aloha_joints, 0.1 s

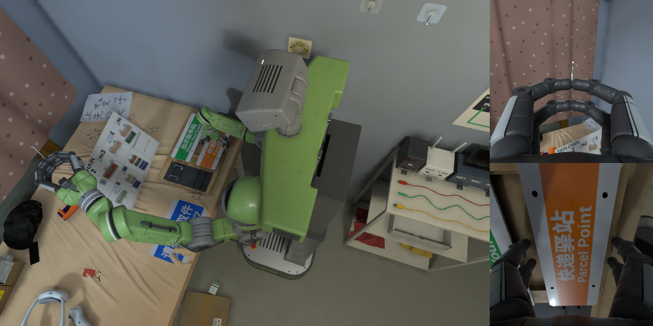R joints 7 -20 54 58 143 113 -43, 454 -239 32, 0 0 -100, -100 1 0, 123, tips 18 -70 146, 18 69 146, -18 69 146, -18 -69 147. L joints 29 2 85 70 78 -77 92, 600 272 750, 92 -35 18, -35 -94 0, 0, tips 18 7 130, 18 -6 131, -18 -6 130, -18 5 130. Torso joints 746. Base. Camera -38 409 1416, 20 -38 -90, -94 -32 -7
[0.512, 0.026, 1.482, 1.225, 1.356, -1.342, 1.602, 0.00, 0.018, 0.007, 0.130, 0.018, -0.006, 0.131, -0.018, -0.006, 0.130, -0.018, 0.005, 0.130, 0.114, -0.345, 0.951, 1.008, 2.498, 1.971, -0.754, 0.98, 0.018, -0.070, 0.146, 0.018, 0.069, 0.146, -0.018, 0.069, 0.146, -0.018, -0.069, 0.147, 0.746, 0.000, 0.000, 0.000]

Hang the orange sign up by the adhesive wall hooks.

[0.512, 0.026, 1.481, 1.225, 1.356, -1.342, 1.602, 0.00, 0.018, 0.002, 0.127, 0.018, 0.000, 0.127, -0.018, 0.001, 0.127, -0.018, -0.002, 0.126, 0.114, -0.348, 0.950, 1.013, 2.501, 1.966, -0.751, 0.96, 0.018, -0.068, 0.147, 0.018, 0.068, 0.147, -0.018, 0.068, 0.147, -0.018, -0.068, 0.147, 0.746, 0.000, 0.000, 0.000]
